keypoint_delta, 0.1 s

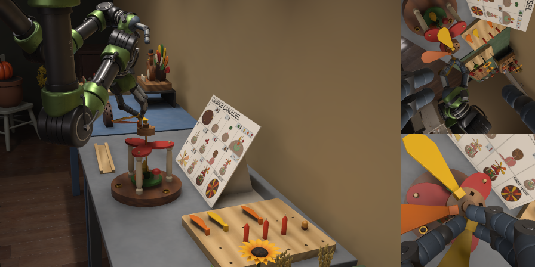R -184 405 1398, 43 88 21, 88 -35 -32, 2, tips 0 -10 145, 12 6 145, -12 11 147. L -223 235 1663, 35 62 -71, 83 -55 -7, 70, tips 0 44 145, 12 -43 146, -12 -43 146. Base. Camera 685, 1 32 95, 100 -3 0

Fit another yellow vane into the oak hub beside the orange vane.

R501501501503500496495503499t500505498i500500500m500490496 L500500500504498500496502500t500501500i500500500m500500500 B500500500
